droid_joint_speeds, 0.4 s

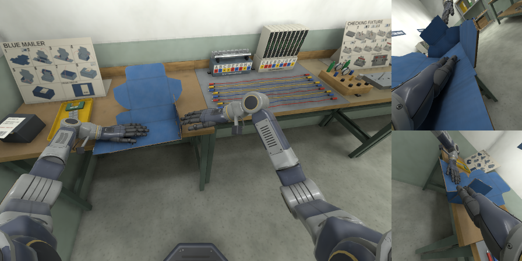R joints 22 46 -40 82 65 -82 -42, 535 -38 914, 6 18 -98, 32 93 19, 30, tips 56 104 74, 31 145 95, 2 153 102, -18 145 97, -39 121 88. L joints 44 60 -59 27 110 -88 -105, 566 306 800, 11 -38 -92, -23 89 -39, 30, tips 55 -104 75, 26 -143 97, 4 -154 102, -18 -145 98, -40 -123 85. Torso joints 545. Base. Head 0 48. Camera 110 -1 1405, 67 0 -74, 0 -100 0

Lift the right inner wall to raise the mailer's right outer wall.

[-0.46, 0.50, -0.14, -0.59, 0.05, -0.16, -0.08, 0.70, 0.000, 0.000, 0.000, 0.000, -0.001, 0.003, 0.003, -0.002, 0.000, 0.000, 0.000, 0.000, 0.000, 0.000, 0.000, 0.01, 0.00, 0.00, 0.03, 0.00, 0.00, 0.02, 0.85, 0.000, 0.000, 0.000, 0.000, 0.000, 0.000, 0.000, 0.003, 0.002, 0.000, 0.000, 0.000, 0.000, 0.000, 0.000, -0.001, 0.000, 0.000, 0.000, 0.00, 0.00]
